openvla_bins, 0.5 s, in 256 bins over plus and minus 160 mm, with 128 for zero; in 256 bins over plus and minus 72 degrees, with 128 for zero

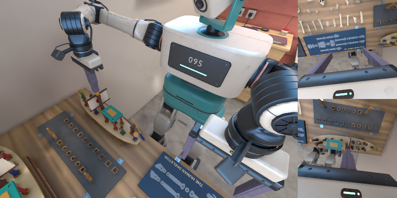R -229 -43 599, -3 70 71, -77 -47 43, 0. L 154 183 353, -3 69 72, -78 -47 42, 128. Base. Camera 644, 3 -69 -72

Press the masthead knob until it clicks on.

128 124 121 128 128 128 0 128 128 128 128 128 128 255 128 128 128
